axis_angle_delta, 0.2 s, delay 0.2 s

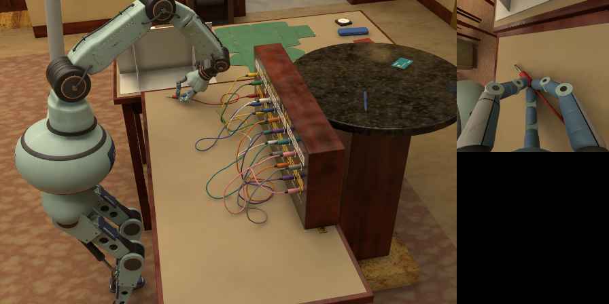R 352 269 16, -60 32 -73, 64 -34 -69, 7, tips 0 -17 147, 9 1 144, -9 1 144. Base. Camera 234 -1628 1085, 12 80 -58, 98 -18 -4

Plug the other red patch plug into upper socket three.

position: 0.7 -3.1 7.0; rotation: -0.19 0.16 -0.97 13.4; gripper: 0.0; thumb: 0.0 0.2 -0.1; index: -1.4 -0.3 -0.8; middle: 1.5 -0.2 -0.8
